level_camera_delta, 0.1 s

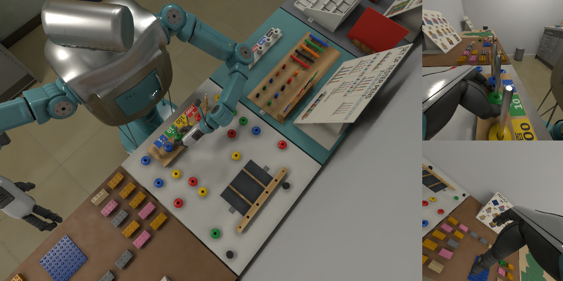R -415 665 46, 0 100 0, 68 0 -73, 96, tips 15 -12 123, 21 106 124, 4 106 125. L -124 1003 340, -58 76 28, 43 -1 90, 19, tips 16 -22 124, 15 -69 125, 6 -44 67. Base. Camera 1882, 1 95 31, 100 -1 0

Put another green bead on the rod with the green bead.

L501499500500500500485t500498500i500502500m500500499
